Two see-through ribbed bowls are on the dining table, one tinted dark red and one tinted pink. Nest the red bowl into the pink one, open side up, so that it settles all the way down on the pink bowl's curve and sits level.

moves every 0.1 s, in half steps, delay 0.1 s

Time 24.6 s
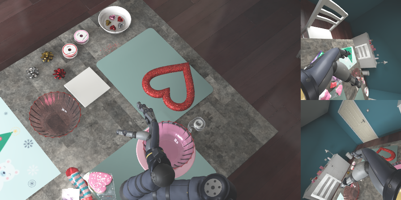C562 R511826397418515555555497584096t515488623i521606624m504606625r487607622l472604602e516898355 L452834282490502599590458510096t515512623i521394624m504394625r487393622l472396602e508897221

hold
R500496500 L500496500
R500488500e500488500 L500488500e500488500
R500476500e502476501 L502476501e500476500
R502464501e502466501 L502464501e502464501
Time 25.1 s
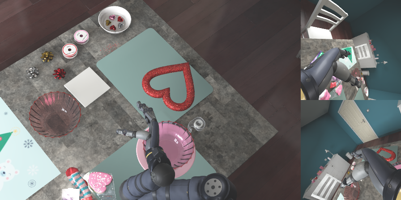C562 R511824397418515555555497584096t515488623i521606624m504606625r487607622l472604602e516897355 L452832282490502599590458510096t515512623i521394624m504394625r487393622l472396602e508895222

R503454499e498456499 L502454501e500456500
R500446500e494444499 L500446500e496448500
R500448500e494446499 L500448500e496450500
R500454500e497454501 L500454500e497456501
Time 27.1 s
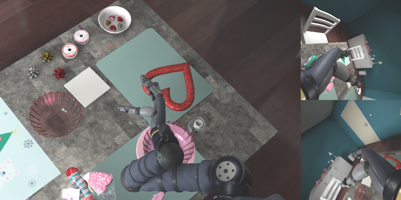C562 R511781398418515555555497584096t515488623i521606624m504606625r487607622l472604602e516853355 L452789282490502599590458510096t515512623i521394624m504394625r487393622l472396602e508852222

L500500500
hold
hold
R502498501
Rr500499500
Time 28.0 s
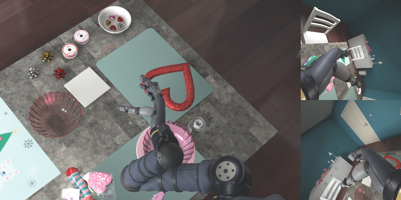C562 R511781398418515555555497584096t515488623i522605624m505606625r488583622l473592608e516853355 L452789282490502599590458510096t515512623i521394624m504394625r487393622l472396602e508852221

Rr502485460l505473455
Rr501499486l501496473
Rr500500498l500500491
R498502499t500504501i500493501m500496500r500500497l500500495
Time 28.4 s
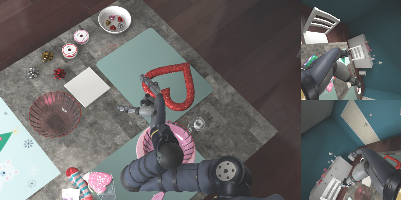C562 R511781397418515555555497584096t515488623i524605624m506606625r490540569l479539565e516853355 L452789282490502599590458510096t515512623i521394624m504394625r487393622l472396602e508852221

R488512502502498496500t500512501i500485501m500488500
R477524503504496491500t500511501i500486501m500488500
R460542507507494483500t500513500i500489500m500488500
R446560509512494477500t500512500i500489500m500488500
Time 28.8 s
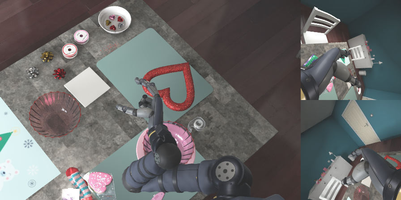C562 R509784398417517554554494584081t515498624i524592626m506596625r490540566l479539560e518856355 L452789282490502599590458510096t515512623i521394624m504394625r487393622l472396602e508852221

R439574511514492473500t500513500i500491500m500488500
R439582511514490471500t500506500i500496500m500495500
R441586510515490470500t500504500i500498500m501495500e580566541
R445586507513490469500t500503500i500498500m500498500e580554556
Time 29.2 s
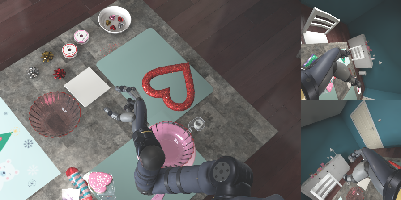C562 R496799400419527551546476586056t515511624i524582626m506583625r490540566l479539560e532872358 L452789282490502599590458510096t515512623i521394624m504394625r487393622l472396602e508852221

R451588507513488469500t500511499i499494499m500494499r500501498l500501498e578544547
R456588507513488469500t500502500i500498500m500498500r500501500l501500500e576538531
R460588507516488468500t500499500i500501500e570536508
R463588506516490468500r500500501l500500501e565532502
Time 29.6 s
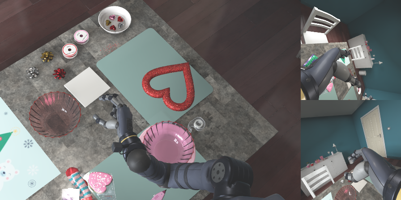C562 R485819401423540549532458585045t515518624i523577625m506579625r490540565l479539559e549883367 L452789283490502599590458510096t515512623i521394624m504394625r487393622l472396602e508852221

R465590505515490470500m500501500
R468590504515490470500
R472592505513488469500
R473590506513488469500
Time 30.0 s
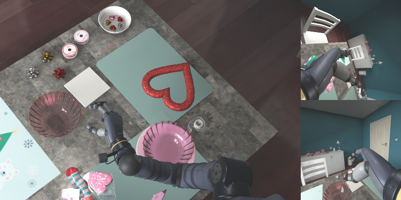C562 R478838402430552549514443581051t515514624i524580625m506580625r490540566l478539560e562888369 L452789282490502599590458510096t515512623i521394624m504394625r487393622l472396602e508852221

R473590506515490470500
R472590503515490470500
R471592503514490467500
R472592505514490467500
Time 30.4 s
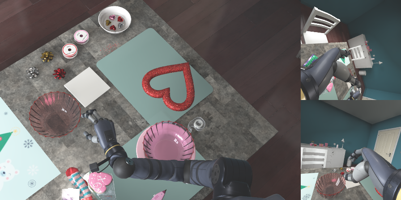C562 R472858404439562550493434575051t515514624i524580625m506580625r490540566l478539560e571889374 L452789282490502599590458510096t515512623i521394624m504394625r487393622l472396602e508852221

R470590504515488470500
R467590505515488470500
R465592507513490469500
R464594508512490472500
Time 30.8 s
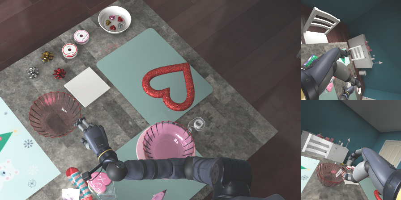C562 R466878405451569553472430565051t515514624i524580625m506580625r490540566l478539560e573888377 L452789282490502599590458510096t515512623i521394624m504394625r487393622l472396602e508852221

R467592516508492482500
R470586524505496489500
R478570525
R485550520
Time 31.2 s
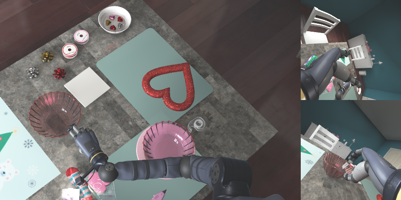C562 R459898409459572556458431559051t515514624i524580625m506580625r490540566l478539560e570887378 L452789282490502599590458510096t515512623i521394624m504394625r487393622l472396602e508852221

R492526509
R497508501
hold
hold
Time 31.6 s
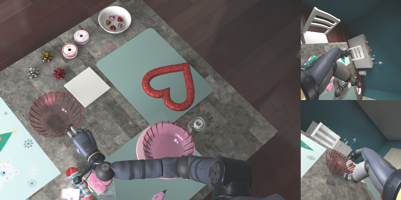C562 R457905411459572556457431559051t515514624i524580625m506580625r490540566l478539560e568887377 L452789282490502599590458510096t515512623i521394624m504394625r487393622l472396602e508852221

R492512509t500504500i500496500m500496500
R483526519t500505500i500495500m500495500
R476536525t500505500i500495500m500495500
R476536527t500504500i500495500m500495500
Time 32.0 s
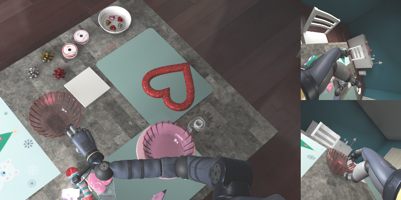C562 R455908413459573556457431559046t515516624i524577625m506577625r490540566l478539560e567887377 L452789282490502599590458510096t515512623i521394624m504394625r487393622l472396602e508852221

R479532524t500504500i500495500m500495500
R485526520i500495500m500495500
R491514511t500504500i500495500m500495500
Rt500504500i500495500m500495500
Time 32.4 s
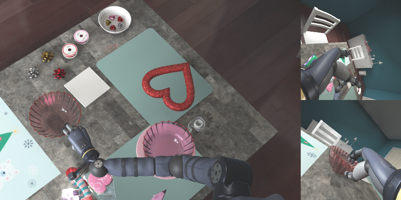C562 R451915418459572556458431559035t515521624i524571625m506571625r490540566l478539560e561885377 L452789282490502599590458510096t515512623i521394624m504394625r487393622l472396602e508852221

Rt500504500i500495500m500495500
Rt500504500i500495500m500495500
Rt500504500i500494500m500495500
Rt500504500i500494500m500495500
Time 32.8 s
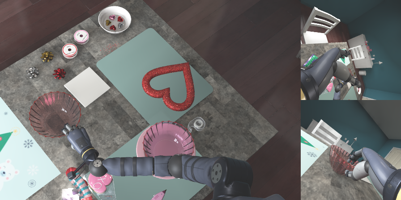C562 R450915419459573555457431559025t515525624i524565626m506565625r490540566l478539560e561885377 L452789282490502599590458510096t515512623i521394624m504394625r487393622l472396602e508852221

Rt499505500i500494500m500495500
Rt499505500i500494500m500495500
Rt500505500i500494500m500495500
Rt500505500i500494500m500495500
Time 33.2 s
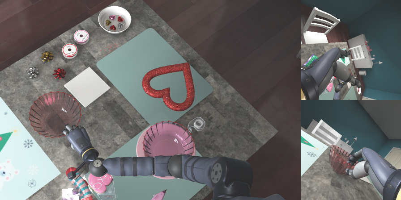C562 R450915419459573555457431559013t515531624i524558626m506559625r490540566l478539560e561885377 L452789282490502599590458510096t515512623i521394624m504394625r487393622l472396602e508852221

Rt500505500m500495500
Rt500505500i500499499m500495500
Rt500503500m500496500
Rt501512496i498492497m500495497r500500499l501500499
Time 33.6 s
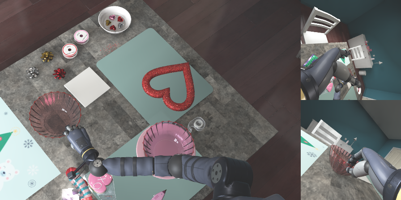C562 R450915419459573556457431559003t515536625i524553626m506554626r490540566l478539560e561885377 L452789282490502599590458510096t515512623i521394624m504394625r487393622l472396602e508852221

R500498500t503523490i496485495m499490493r500500497l501500497
R500488500t504531484i495481492m498485490
R500472500t504529485r500500497
R504452500t504530486i496482492m498485491r500500497l500500498e508496517
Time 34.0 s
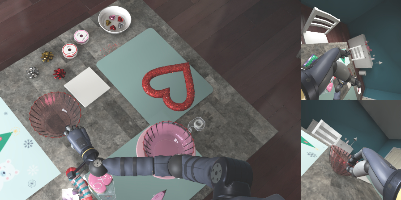C562 R450915419459573555457431559000t515538624i523552626m507553625r490540564l479539557e561885377 L452789282490502599590458510096t515512623i521394624m504394625r487393622l472396602e508852221

R507436499l501500498
R517424496i495484493m496484491r500500497l501501498
R527422494i497482492r500500497l500501498
R536426492
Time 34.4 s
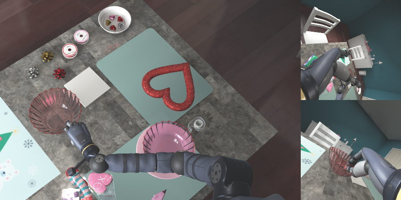C562 R452902418459573555457431559000t514539624i524552626m506553625r490540561l479540555e564884381 L452789282490502599590458510096t515512623i521394624m504394625r487393622l472396602e508852221

R542434490t504531485i493487494m497483490r500501497l500500498
R542450490502500501500t507531485m496481488l500501498
R534464493
R519482497
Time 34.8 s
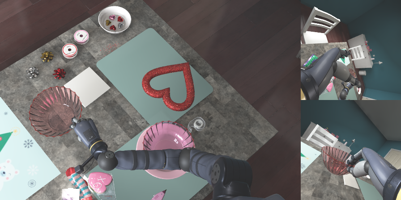C562 R460889416459573555457431559000t512538624i527548625m506555626r491541557l479541552e570885384 L452789282490502599590458510096t515512623i521394624m504394625r487393622l472396602e508852221

R505494498t509531485m499481488r499501499l500501499
hold
hold
R516498494501504503500
